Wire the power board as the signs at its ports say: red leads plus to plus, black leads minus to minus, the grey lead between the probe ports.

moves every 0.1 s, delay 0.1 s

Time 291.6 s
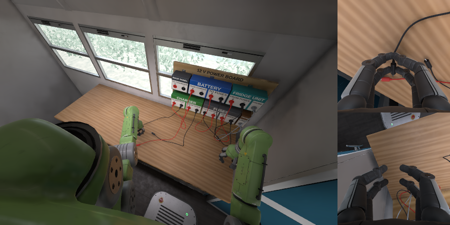C549 R579659301501600500421500561026t519479647i518521647m482521647r482479646e554624233 L442693370499600503599500513000t518503646i518494647m482489645r482510645e455619293

L512440496499534501500
L512444497499537501500
L515449496498538501500e504490498
L518454495498538501500e505495500
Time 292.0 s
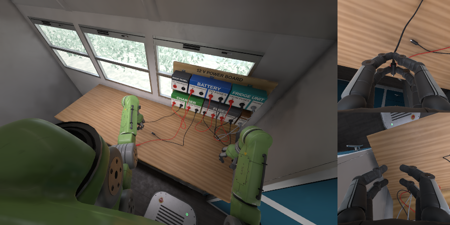C549 R579659301501600500421500561026t519479647i518521647m482521647r482479646e554623233 L447673369499600503595502469000t518503646i518494647m482489645r482510645e456613291

L523459494499538501500
L527463493500538500500
L531469492501538500500
L533474491501538501500
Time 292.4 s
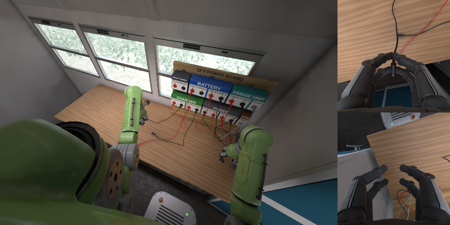C549 R579658301501600500421500561026t519479647i518521647m482521647r482479646e554623233 L458657367499600504565504424000t518503646i518494647m482489645r482510645e459609288

L535477492502538501500
L535479492502538501500
L535481491503537502500
L534481491504537502500
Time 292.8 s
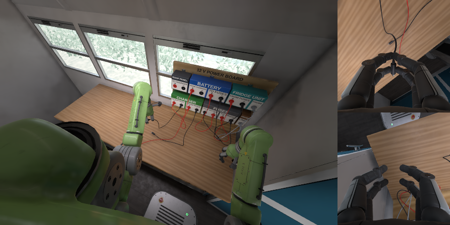C549 R579658301500600500421500561026t519479647i518521647m482521647r482479646e554623233 L474648363500600509510509401000t518503646i518494647m482489645r482510645e462608285

L534481491505537502500
L534481491505537501500
L534481491505536502500
L534481492506536502500
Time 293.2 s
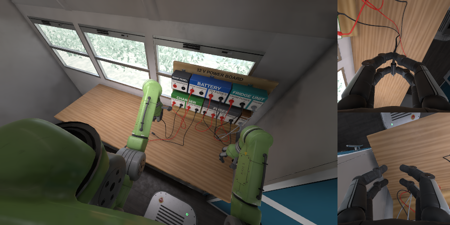C549 R579658301500600501421500561026t519479647i518521647m482521647r482479646e554623233 L487641361503599515464516408000t518503645i518494647m482489645r482510645e465609283

L534481492506536502500t500463468
L535480491506536503500
L536479491508536503500
L537479491509536503500
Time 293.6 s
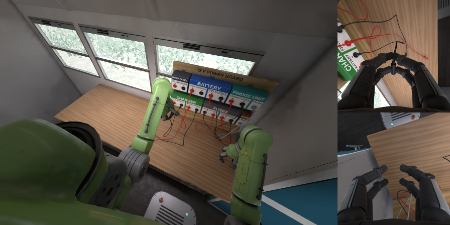C549 R579658301500600500421500561026t519479647i518521647m482521647r482479646e554623233 L501633358509597522422521441000t518503645i518494646m482489645r482510645e468610282

L538479490507536503500
L540478491504536505500
L543477494503536506500
L546477498503536506500
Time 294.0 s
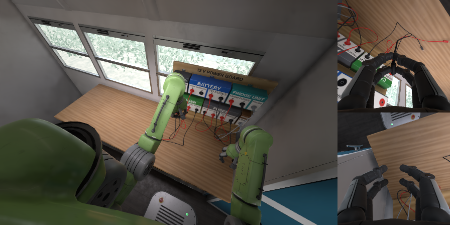C549 R579658301501600501421500561026t519479647i518521647m482521647r482479646e554623233 L519624355514596524402517489000t518503645i518494646m482489645r482510645e475606286

L545481508504533505500
L541486519503529505500
L534493530497524507500
L527498536491519510500
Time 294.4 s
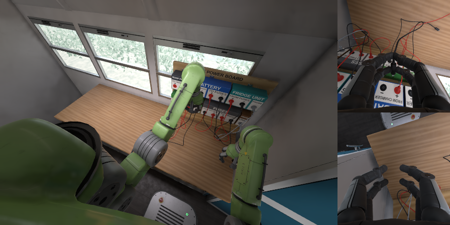C549 R579658301501600501421500561026t519479647i518521647m482521647r482479646e553623233 L537618364513598516406506535000t518503645i518494646m482489645r482510645e487598299

L519501536488511511500
L514502532488504510500e526454540
L508501522492500507500
L503500513497499503500
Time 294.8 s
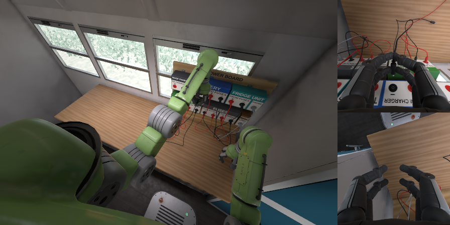C550 R578660301500600500421500561026t519479647i518521647m482521647r482479646e553624232 L543621374500600500409500541000t518503645i518494646m482489645r482510645e498582314

L500502505
L499499502
hold
L499500501
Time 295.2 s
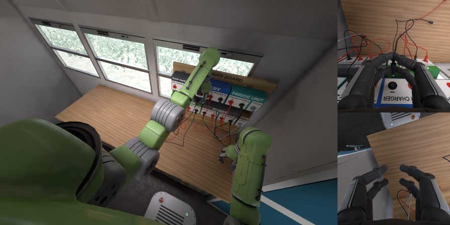C549 R579660301500600501421500561026t519479647i518521647m482521647r482479646e553624233 L543620376500600500409500541000t518503645i518494646m482489645r482510645e499581316

hold
hold
hold
hold
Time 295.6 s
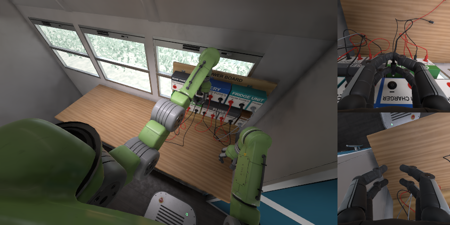C550 R579660301500600500421500561026t519479647i518521647m482521647r482479646e553624232 L543621376500600500409500541000t518503645i518494646m482489645r482510645e499581316

hold
hold
hold
L498500499
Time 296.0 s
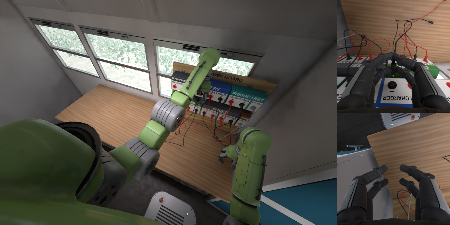C549 R579660301500600501421500561026t519479647i518521647m482521647r482479646e553624233 L543621376500600500409500540000t518502645i518494647m482489645r482511645e499581316

hold
hold
hold
L502500504498500501500
L504500509496500501500
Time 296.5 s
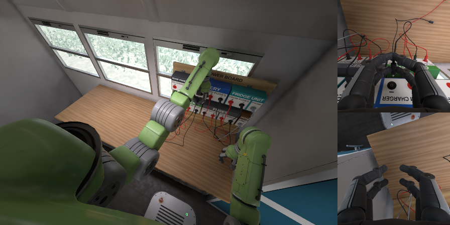C549 R579660301500600501421500561026t519479647i518521647m482521647r482479646e553624233 L543621376500600500409500540000t518502645i518494647m482489645r482511645e500581317

L506499511496499501500
L506500511497499502500
L505499510
L504498509
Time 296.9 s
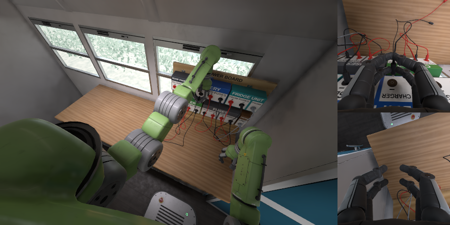C550 R579660301500600500421500561026t519479647i518521647m482521647r482479646e553624232 L546621381497600494408500540000t518502645i518494647m482489645r482511645e503575323

L503498507
L501499505
L501499504
L501500504
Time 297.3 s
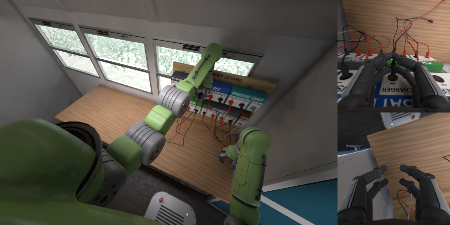C549 R579660301500600501421500561026t519479647i518521647m482521647r482479646e553624232 L547621384497600494408500540000t518502645i518494647m482489645r482511645e505573326

L501499504503500498500
L501500504505500497500
L501500506507500497500
L501500507508500497500
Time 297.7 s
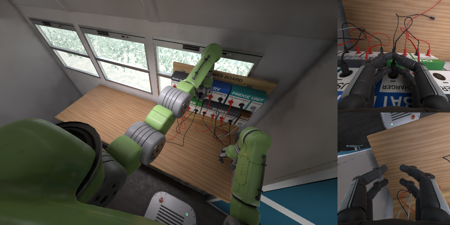C549 R579660301500600501421500561026t519479647i518521647m482521647r482479646e553624233 L548621386500600499408500540000t518502645i518494647m482489645r482510645e504577326

L502500507507500497500
L502499507505500497500
L501499507504499498500
Lt500464469
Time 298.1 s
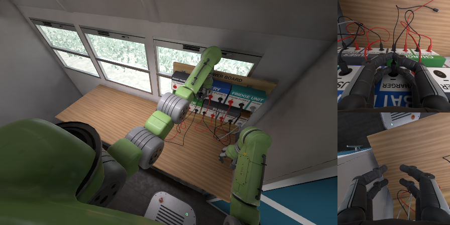C549 R579660302500600501421500561026t519479647i518521647m482521647r482479646e554624235 L549622389503600506409500541000t518502645i518494647m482489645r482510645e504582325

L501499506500500500500
L500499505499500500500
L500499504499499500500
L500499504499499500500
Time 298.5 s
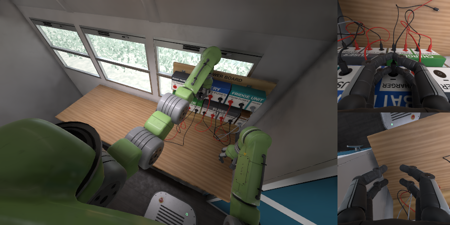C549 R579660302500600501421500561026t519479647i518521647m482521647r482479646e554624234 L549622388503600506409500541000t518502645i518494647m482488645r482510645e504580325

hold
hold
L500499503
L500499502
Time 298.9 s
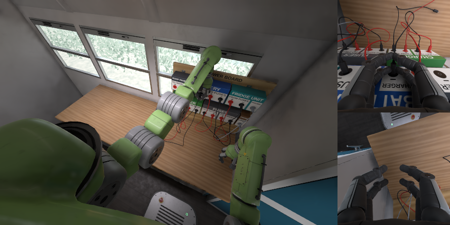C549 R579660302500600501421500561026t519479647i518521647m482521647r482479646e554624234 L549622388502600504408500540000t518502645i518494647m482489645r482510645e504580326

L499499501
L498499500
L498499499
L498499498
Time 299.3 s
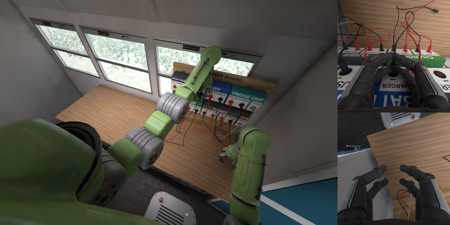C549 R579660301500600501421500561026t519479647i518521647m482521647r482479646e553624233 L549622387502600504408500540000t518502645i518494647m482488645r482510645e503580324

L498499498
hold
hold
Lt501467474i500549455m500547462r500454462
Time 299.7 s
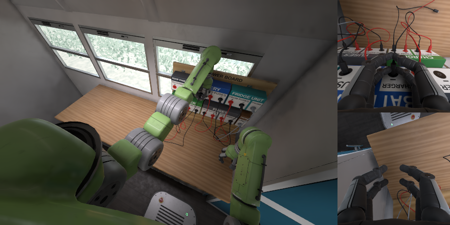C550 R578660301500600501421500561026t519479647i518521647m482521647r482479646e553624232 L548622386502600505408500540000t518502645i518494647m482488645r482510645e503580323

L498498498t500485489i500530479m500529483r500471483
L498497498t500510500i500498497m500502499r500499499
L498496498t500518501i500485500m500491501r500510501
L496492494i500482501m500490501r500512501
L494488489i500487502m500490501r500511501
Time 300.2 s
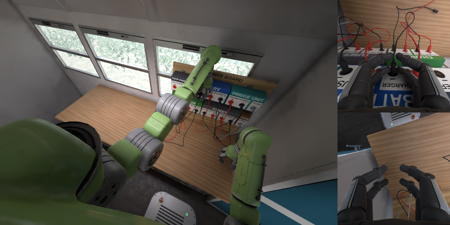C550 R578660301500600501421500561026t519479647i518521647m482521647r482479646e553624232 L548620386502600505408500540018t518518646i518484646m482482646r482518646e503580322

L491486481500498500500t500503501i500495501m500496501r500504501
L488488476499496500500m500500501
L483497476499493500500m500502500r500498500
L477509479499490499500
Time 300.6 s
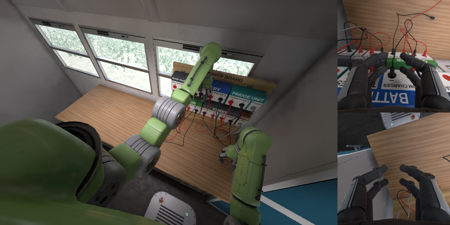C549 R579660301500600501421500561026t519479647i518521647m482521647r482479646e553624233 L542617377503600505406501533027t518521647i518478647m482479647r482522647e498580316

L468522482499484499500r500499500
L460530484498479499500
L455536486498474499500
L453538487498471498500
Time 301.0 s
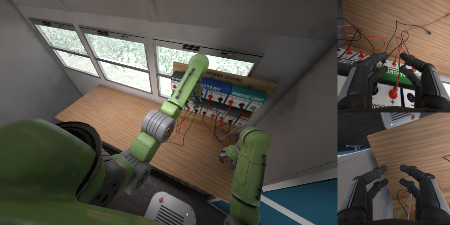C549 R579660301500600501421500561026t519479647i518521647m482521647r482479646e553624233 L526629371504600505400503502026t518521647i518478647m482479647r482521647e487591307

L452539487498468498500
L452538487498466498500e472531479
L454538488498465498500
L455537488497465498500
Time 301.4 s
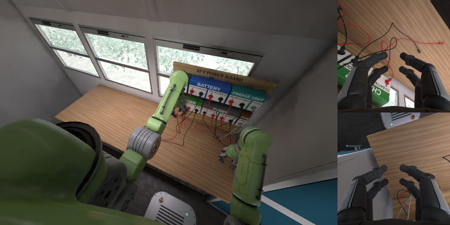C549 R579658301500600501421500561026t519479647i518521647m482521647r482479646e554623233 L507644366505600505411507455026t518521647i518478647m482479647r482521647e475602297

L456535488497465498500
L457536488497465498500
L456536488498465499500
L456536487498465499500
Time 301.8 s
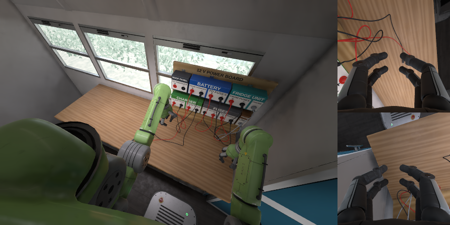C549 R579658301500600501421500561026t519479647i518521647m482521647r482479646e554623233 L489659361506600504445507417026t518521647i518478647m482479647r482521647e466609287

L455537487497466498500
L454538487497466498500
L454538487497468499500
L454538487498469499500
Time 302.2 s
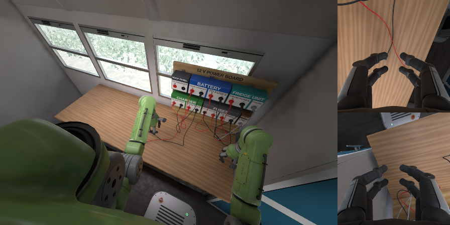C549 R579658301500600501421500561026t519479647i518521647m482521647r482479646e554623233 L472673357508600502485504401026t518521647i518478647m482479647r482521647e461615279

L454538487498472499500
L456536488498476499500
L460532489499481500500
L465527490499486500500
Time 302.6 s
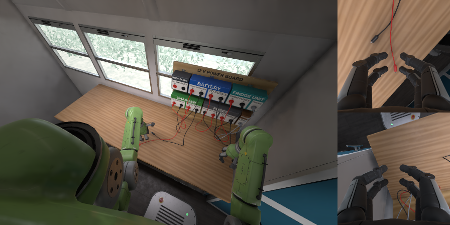C549 R579658301500600501421500561026t519479647i518521647m482521647r482479646e554623233 L454688352509600502520500402026t518521647i518478647m482479647r482521647e458619275

L472522492500492500500
L477517494500497501500
L484512495500499501500
L490507496
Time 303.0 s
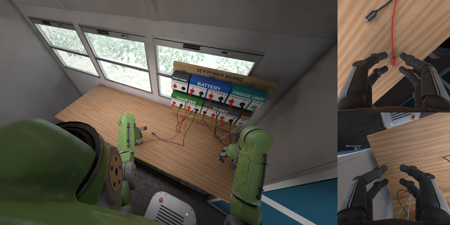C549 R579658301500600501421500561026t519479647i518521647m482521647r482479646e554623233 L444696350509600502528499404026t518521647i518478647m482479647r482521647e457622274

L495503498
L498501499
hold
hold
hold
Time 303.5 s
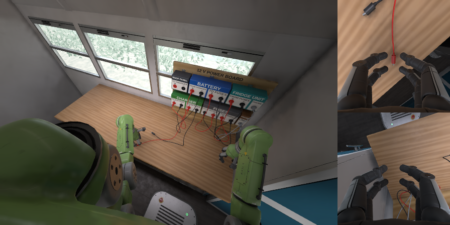C549 R579658301500600501421500561026t519479647i518521647m482521647r482479646e554623233 L443697349509600502528500404026t518521647i518478647m482479647r482521647e457623274

hold
hold
L501499499
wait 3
L502506500
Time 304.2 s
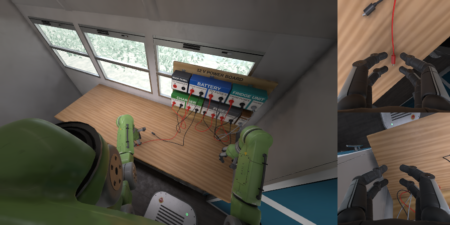C549 R579658301500600501421500561026t519479647i518521647m482521647r482479646e554623233 L443697349509600502528500404026t518521647i518478647m482479647r482521647e457623274

L503512500
L503516499500501500500
L503516500
L502516500
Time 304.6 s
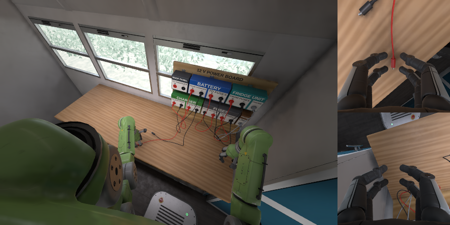C549 R579659301500600501421500561026t519479647i518521647m482521647r482479646e554623233 L444703350509600502527500404026t518521647i518478647m482479647r482521647e457625275

L501515499
L500512499
L500508499t500497500i500503500m500503500r500497500
L500505499t500495500i500505500m500505500r500495500
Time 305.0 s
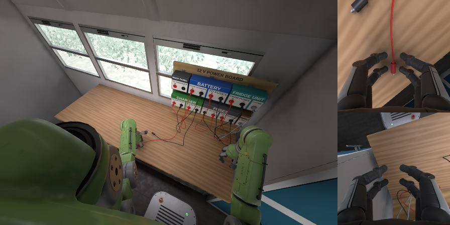C549 R579658301500600501421500561026t519479647i518521647m482521647r482479646e554623233 L445709350509600502527500404023t518519647i518480647m482480647r482520647e456626276

L500502499t500495500i500505500m500505500r500495500
Lt500495500i500505500m500505500r500495500
L500500499t500495500i500505500m500505500r500495500
L500501499t500495500i500505500m500505500r500495500
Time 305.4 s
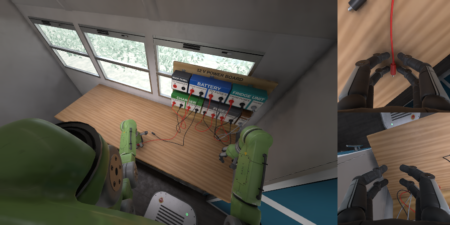C549 R579659301500600501421500561026t519479647i518521647m482521647r482479646e554623233 L445710350509600502527500404011t518513647i518486647m482486647r482514647e456627276

Lt500495500i500506500m500505500r500495500
L500502499t500495500i500506500m500501500r500499500
L500503499t500495500i500506500
Lt500495499i500506499
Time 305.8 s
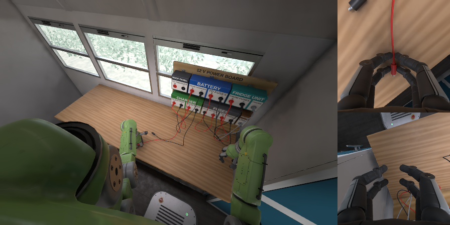C549 R579659301500600501421500561026t519479647i518521647m482521647r482479646e554623234 L444710350508600502527500404000t518507647i518492647m482487647r482514647e456627277

L500504499t500494500i500507500
L500505499500500500500t500494499i500507499
L500506498500500501500t500497499i500505499r500499500
L500507498t500481489i500527484m500524488r500475488
L500508498499500501500t500467476i500545463m500543470r500456470
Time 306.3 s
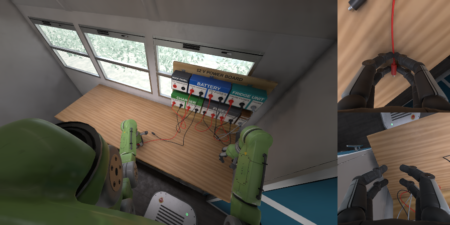C549 R579659302500600501421500561026t519479647i518521647m482521647r482479646e553623234 L444710351507600503527501404000t518506648i518492648m482488646r482513646e456627277

Lt500457464i500554443m500552452r500447452
Li500554444m500551453r500448453
Lt501459465i500553445r500448454
Lm500550454
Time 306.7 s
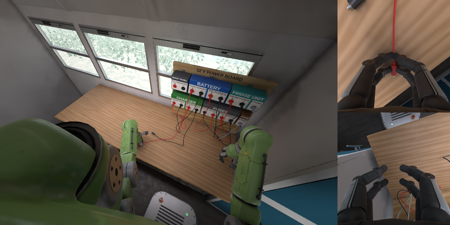C549 R579659301500600501421500561026t519479647i518521647m482521647r482479646e554623234 L444710351506600502527500404000t518504647i518494647m482490645r482512645e456627277

L502506497t501460466
L507505497
L516504497500501500500
L529502496500503500500
L540500495500507500500
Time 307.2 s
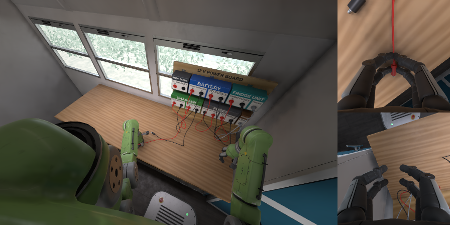C549 R579658301501600501421500561026t519479647i518521647m482521647r482479646e554623234 L449710350505600502526501404000t518504647i518494647m482490645r482512645e458627275

L550495496500514500500
L555487498500520500500
L551476502501525500500
L543465506501528500500
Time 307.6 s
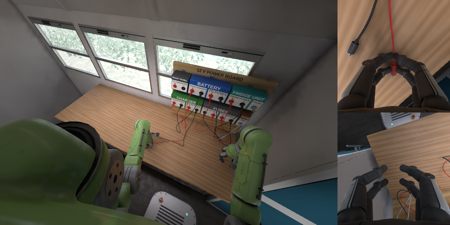C549 R579659301500600500421500561026t519479647i518521647m482521647r482479646e554623233 L471705349504600502500502400000t518504647i518494647m482490645r482512645e460625274

L532454511501532500500
L522448514501535500500
L514445516501536501500
L511444517501537501500
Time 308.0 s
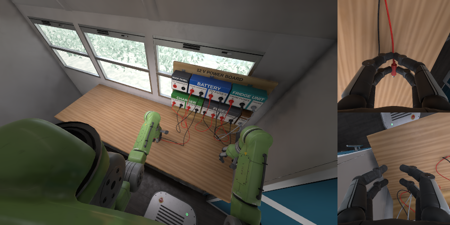C549 R579658301500600500421500561026t519479647i518521647m482521647r482479646e554623233 L481688354504600502459503409000t518504647i518494647m482490645r482512645e463619279

L510445517500537501500e506488522
L510446516500537501500e507488524
L509447516500537501500e508485525
L509446516500536501500e508482527
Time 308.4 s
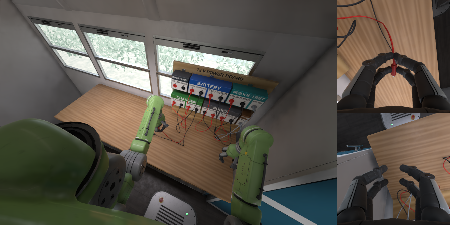C549 R579658301500600501421500561026t519479647i518521647m482521647r482479646e554623233 L485665361503600501419503442000t518504647i518494647m482490645r482512645e466613287

L510446516500536501500e509479528
L510443517501536501500
L511441518501536501500
L511442518500534501500
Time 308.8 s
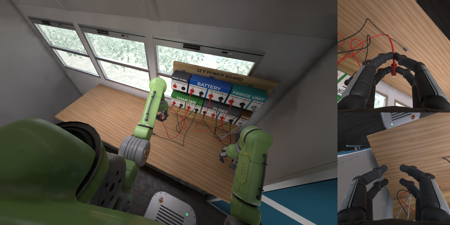C549 R579659301500600500421500561026t519479647i518521647m482521647r482479646e554623233 L489643368502600501400502491000t518504647i518494647m482490645r482512645e469602298

L512447522500529501500
L514454527500525501500
L517467533500520501500
L518479536500514500500
